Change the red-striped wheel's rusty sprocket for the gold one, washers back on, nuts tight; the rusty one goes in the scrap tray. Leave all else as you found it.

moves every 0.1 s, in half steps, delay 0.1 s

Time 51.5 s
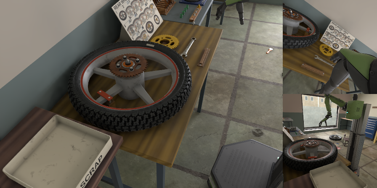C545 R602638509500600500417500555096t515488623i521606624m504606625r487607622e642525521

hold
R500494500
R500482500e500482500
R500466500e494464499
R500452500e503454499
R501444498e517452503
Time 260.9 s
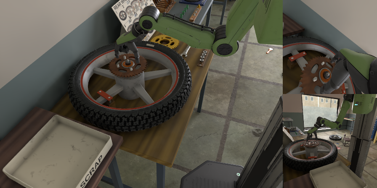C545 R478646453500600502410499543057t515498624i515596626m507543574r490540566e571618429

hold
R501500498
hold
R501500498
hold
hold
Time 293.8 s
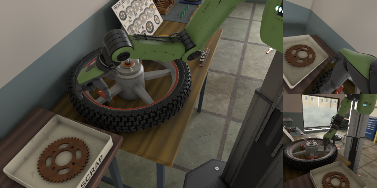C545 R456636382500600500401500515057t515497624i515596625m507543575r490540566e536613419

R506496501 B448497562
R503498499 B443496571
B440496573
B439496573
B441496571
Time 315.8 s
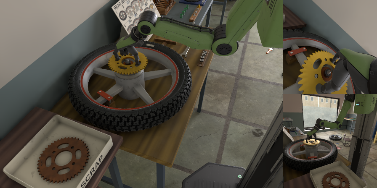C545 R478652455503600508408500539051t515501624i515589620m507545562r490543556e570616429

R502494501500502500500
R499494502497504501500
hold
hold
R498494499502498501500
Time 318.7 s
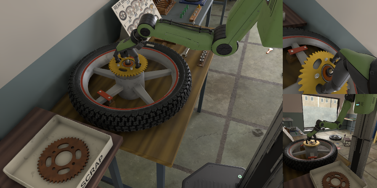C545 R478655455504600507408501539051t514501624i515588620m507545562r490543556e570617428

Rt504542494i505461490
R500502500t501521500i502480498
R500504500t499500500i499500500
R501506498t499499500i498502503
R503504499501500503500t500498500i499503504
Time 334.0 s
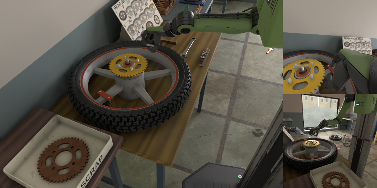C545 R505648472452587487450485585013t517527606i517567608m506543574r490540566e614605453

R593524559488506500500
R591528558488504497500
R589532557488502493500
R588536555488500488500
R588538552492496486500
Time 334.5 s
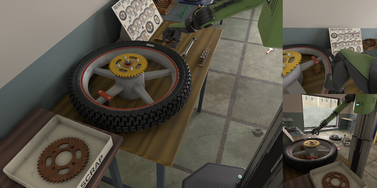C545 R526655486454587480452495588013t517527606i517567608m506543574r490540566e626585468

R587540549495494485500
R588542547502494482500
R588542545506492478500
R590544541515490476500
R592548538519488474500
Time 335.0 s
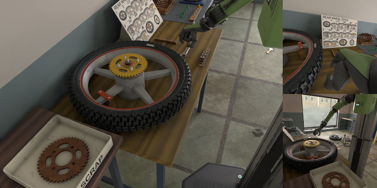C545 R551666499470593478447503585013t517527606i517567608m506543574r490540566e629571475

R590552532521488473500
R585554529523486474500
R579558528521488478500
R571558523515490483500
R544548513512492488500
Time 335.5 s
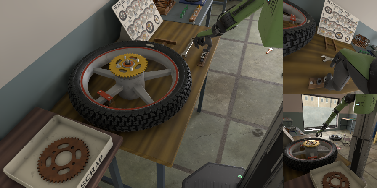C545 R574681508493600493438501579013t517527606i517567608m506543574r490540566e634576470

R514532504509494494500
R501516498
R498506499
hold
hold
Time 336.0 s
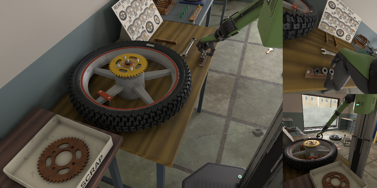C545 R578687509497600498435500576013t517527606i517567608m506543574r490540566e634583464

R493506496503500495500
R486512492508500491500
R486516492508500491500
R490516494504500493500
R495514497502500497500
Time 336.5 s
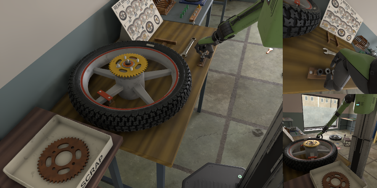C545 R576690508503600502436500576013t517527606i517567608m506543574r490540566e633587462

R498510499501500498500
hold
hold
Rt500504500i500496500
Ri500495500
Rt501504500
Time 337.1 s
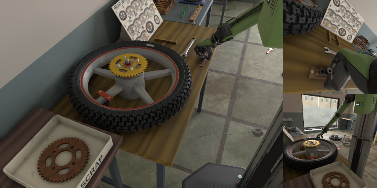C545 R576692507504600503436500576012t517528606i517566608m506543574r490540566e632589460

Ri501495500
Rt500502500i500495500
Rt500498500i500499500
Rt500501498i500498498m500500499r500500498
Rt501503498i501498498m500500497r500500497
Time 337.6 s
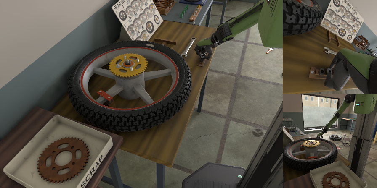C545 R576692507504600503436500576007t517530607i518561608m506543574r490540566e632589460

Rt501504499i501496498
Rt500504499m500500497r500500497
Rm500500497r500500497
Rm500500497
Rm500500497r500500497
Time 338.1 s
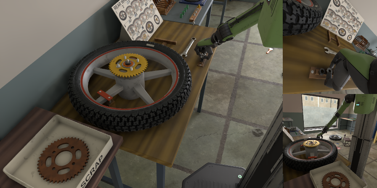C545 R576692507504600503436500576007t518531607i518561608m506544569r490540561e632589460

hold
Rm500500497r500501498
hold
R500498500
R500496500m500501499r500501499
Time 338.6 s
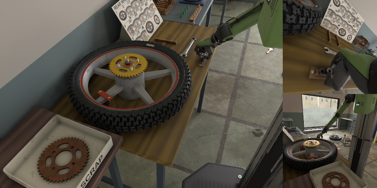C545 R576692507504600503436500576007t518531607i518562608m506544565r490541559e632589460

R500492500
R500488500499500502500
R500482500
R498474499
R491466495498500499500
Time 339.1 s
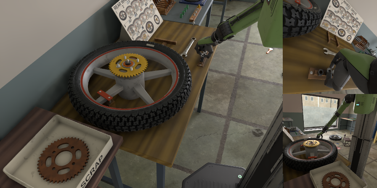C545 R576689508503600502436500576007t518531607i518561608m506544564r490542558e633587462

R483458489
R464452478500498500500
R447448467
R433446461502498504500
R425446454504496505500
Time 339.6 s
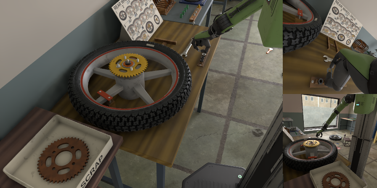C545 R568678503503600502435501576007t518531607i518561608m506544564r490542558e633577469

R418448450506496506500
R417450449506496506500
R417452449506496506500
R415456447506496506500
R415460447506496506500
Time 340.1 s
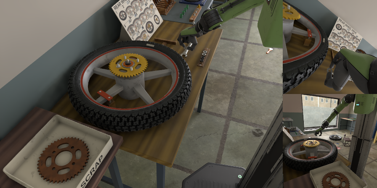C545 R547664491498600507433494574007t518531607i518561608m506544564r490542558e630581468

R412460448504496505500
R412462448502494504500
R409464449501494503500
R409466449499492502500
R409468449496492502500
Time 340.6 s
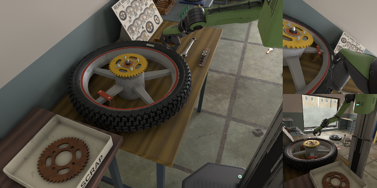C545 R523654478494599510430489570007t518531607i518561608m506544564r490542558e618601456

R408474448493492500500
R407480449492492497500
R413488454490490496500
R422496459490490496500
R440508468491492495500
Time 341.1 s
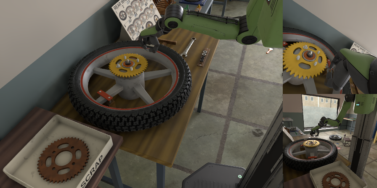C545 R499647464495600504425494565007t518531607i518561608m506544564r490542558e593615440

R458518476493494496500
R480524487495496497500
R493524496
R500516500
R500506500500500500500
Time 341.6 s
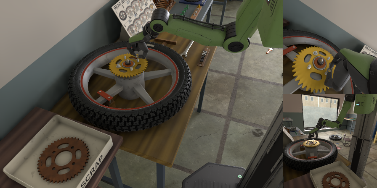C545 R489652459499600498421500562007t518531607i518561608m506544564r490542558e582617434

hold
hold
R500506500
R502510501
R502510501
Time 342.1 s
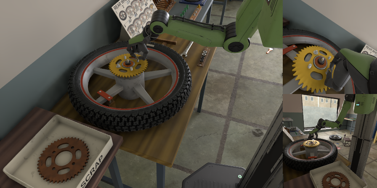C545 R489653459499600498421500562007t518531607i518561608m506544564r490542558e582617433

R500506500
R498508499
R500510500500500500500
R500510500
R500508500t499502498i500496499
